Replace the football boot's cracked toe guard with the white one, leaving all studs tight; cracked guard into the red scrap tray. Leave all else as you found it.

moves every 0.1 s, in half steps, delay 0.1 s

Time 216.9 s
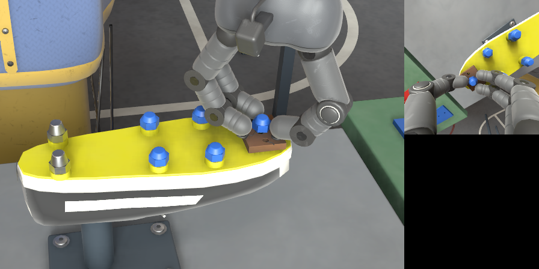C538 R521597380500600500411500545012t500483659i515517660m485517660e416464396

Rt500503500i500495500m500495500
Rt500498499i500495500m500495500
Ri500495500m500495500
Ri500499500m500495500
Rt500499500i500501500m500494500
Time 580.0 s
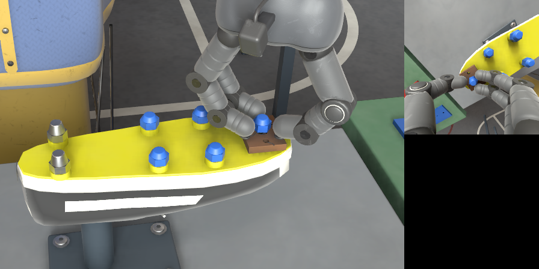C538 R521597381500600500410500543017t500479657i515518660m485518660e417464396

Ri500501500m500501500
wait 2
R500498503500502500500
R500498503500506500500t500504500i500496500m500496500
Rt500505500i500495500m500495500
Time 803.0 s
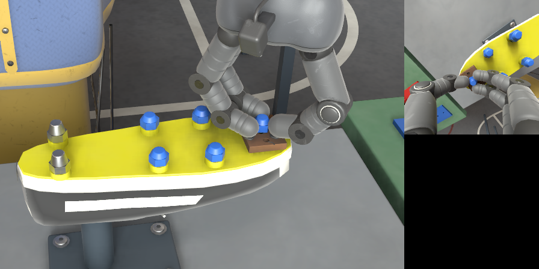C538 R521597381500600500410500544006t500484659i515512660m485512661e417463397

Rt500495500i500506500m500505500
Rt500496500i500507500m500509500
Rm500506500
hold
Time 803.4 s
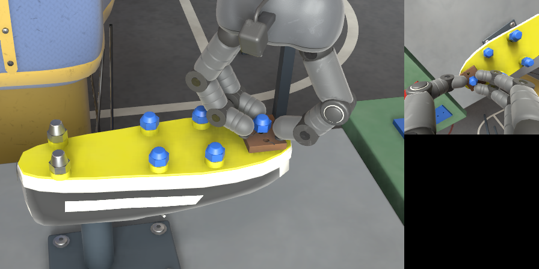C538 R521597381500600500410500544018t500479659i515519660m485519661e417463397

hold
Rm500500499
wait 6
Rt500504500i500496500m500496500
R498498503498502499500t500505500i500495500m500495500
Rt500505500
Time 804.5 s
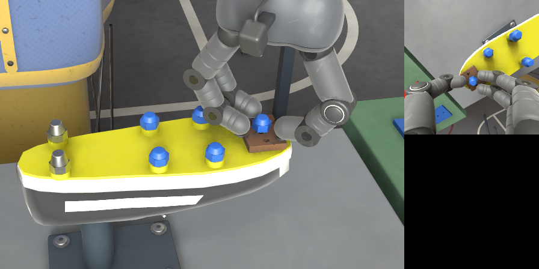C538 R521597381500600500410500544019t500479659i515520660m485520660e417463397

R499498502500500500500t500504500i500495500m500495500
Rt500503500i500495500m500495500
Rt500498500i500495500m500495500
Ri500495500m500495500
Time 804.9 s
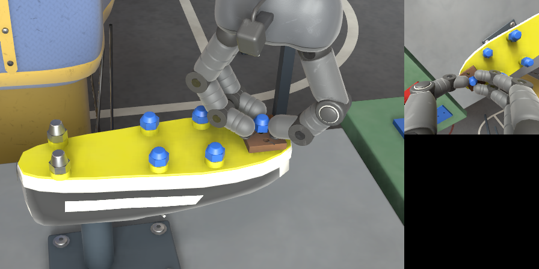C538 R521597381500600500410500544007t500484659i515513660m485513660e417463396

Ri500495500m500495500
R500498503i500501500m500495500
Rt500503499i500500499m500499499
R502498501500498500500t500505498i500498498m500498498
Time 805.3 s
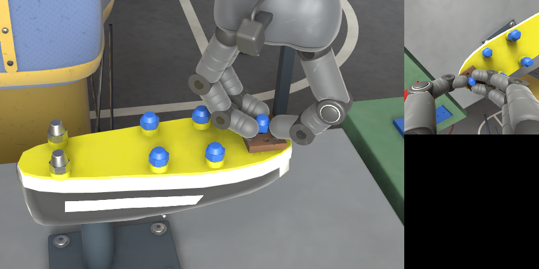C538 R520597381500600500410500544007t500481659i515510660m485510661e416463396

Rt500505498
Rt500501499i500500499m500501499
Rt500497500i500506500m500506500
Rt500494501i500510501m500509500
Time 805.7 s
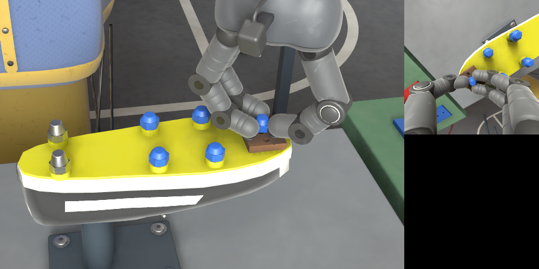C538 R521597381500600500410500544007t500483658i515512660m485512660e416463396

Ri500509501m500509500
hold
Rt500499500i500502500m500502500
hold
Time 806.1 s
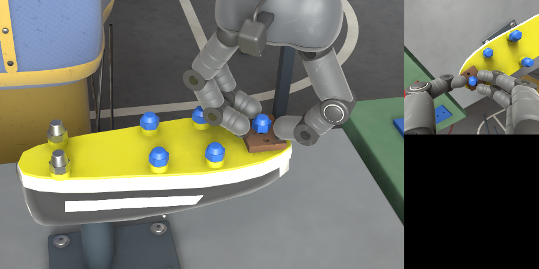C538 R520597381500600500410500544020t500478659i515520660m485521660e417463397

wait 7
R500498503500502500500t500505500i500495500m500496500
Rt500506500m500495500
R502498501500502500500i500495500m500495500
Rt500504500i500494500m500495500
